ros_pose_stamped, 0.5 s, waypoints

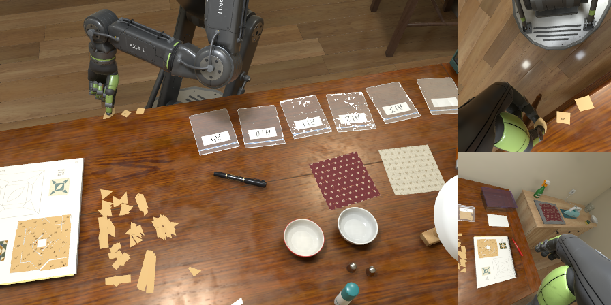R 449 72 514, 0 0 -100, 100 0 0, 96, tips 15 -12 123, 21 106 124, 4 106 125, -13 107 122, -28 104 102. L 345 32 4, 68 37 -63, 41 53 75, 0, tips 16 -38 123, 17 -53 123, 7 -45 63, -10 -42 56, -22 -41 51. Camera 749 675 846, -46 -30 -83, -55 83 0
right_pose: {position: {x: 0.4495, y: 0.0721, z: 0.5143}, orientation: {x: -0.707, y: -0.708, z: 0.001, w: 0.000}}
right_gripper: {position: 0.0960}
right_thumb: {thumb_x: 0.0149, thumb_y: -0.0120, thumb_z: 0.1231}
right_index: {index_x: 0.0211, index_y: 0.1056, index_z: 0.1242}
right_middle: {middle_x: 0.0039, middle_y: 0.1063, middle_z: 0.1253}
right_ring: {ring_x: -0.0126, ring_y: 0.1067, ring_z: 0.1216}
right_little: {little_x: -0.0282, little_y: 0.1043, little_z: 0.1022}
left_pose: {position: {x: 0.3455, y: 0.0322, z: 0.0038}, orientation: {x: 0.352, y: 0.832, z: 0.337, w: 0.266}}
left_gripper: {position: 0.0000}
left_thumb: {thumb_x: 0.0156, thumb_y: -0.0382, thumb_z: 0.1226}
left_index: {index_x: 0.0173, index_y: -0.0535, index_z: 0.1227}
left_middle: {middle_x: 0.0067, middle_y: -0.0448, middle_z: 0.0632}
left_ring: {ring_x: -0.0096, ring_y: -0.0417, ring_z: 0.0563}
left_little: {little_x: -0.0217, little_y: -0.0414, little_z: 0.0514}

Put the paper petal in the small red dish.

right_pose: {position: {x: 0.4495, y: 0.0721, z: 0.5144}, orientation: {x: -0.707, y: -0.708, z: 0.001, w: 0.000}}
left_pose: {position: {x: 0.3465, y: 0.0322, z: 0.0109}, orientation: {x: 0.352, y: 0.832, z: 0.336, w: 0.266}}
left_thumb: {thumb_x: 0.0159, thumb_y: -0.0440, thumb_z: 0.1216}
left_index: {index_x: 0.0176, index_y: -0.0497, index_z: 0.1223}
left_ring: {ring_x: -0.0106, ring_y: -0.0430, ring_z: 0.0557}
left_little: {little_x: -0.0212, little_y: -0.0408, little_z: 0.0520}
